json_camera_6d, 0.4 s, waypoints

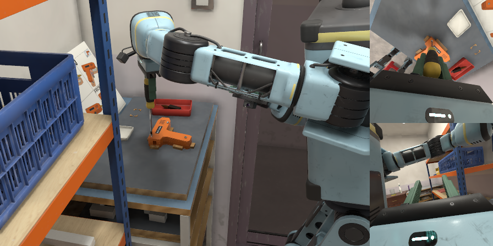R 164 -88 1072, -47 2 -88, -86 -26 45, 52. L -106 -94 1175, 1 87 50, -33 -47 82, 29. Base. Camera 1571, 0 -87 -49
{"right": {"position": [0.164, -0.088, 1.072], "rotation": [0.221, -0.965, -0.141, -0.856, -0.261, 0.447], "gripper": 0.052}, "left": {"position": [-0.106, -0.094, 1.175], "rotation": [-0.943, 0.172, -0.285, -0.333, -0.469, 0.818], "gripper": 0.029}, "base": [0.000, 0.000, 0.000]}

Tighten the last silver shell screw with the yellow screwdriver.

{"right": {"position": [0.163, -0.088, 1.072], "rotation": [0.221, -0.965, -0.141, -0.856, -0.261, 0.446], "gripper": 0.052}, "left": {"position": [-0.107, -0.087, 1.174], "rotation": [-0.958, -0.125, 0.258, 0.286, -0.470, 0.835], "gripper": 0.000}, "base": [0.000, 0.000, 0.000]}
